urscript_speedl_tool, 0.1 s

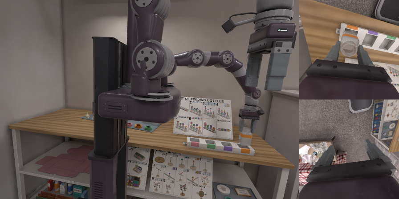R 266 15 385, 0 100 0, 18 0 98, 94. L 597 318 921, -1 100 0, -99 -1 15, 54. Base. Camera 455, 1 17 98, 100 -5 0

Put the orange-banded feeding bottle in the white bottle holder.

speedl(in_tool([0.000, 0.000, 0.000, 0.00, 0.00, 0.00]), a=5) # right
rq_move(0) # right
speedl(in_tool([0.006, 0.014, 0.007, 0.00, 0.00, 0.00]), a=5) # left
rq_move(136) # left
set_base([0.000, 0.000, 0.00])
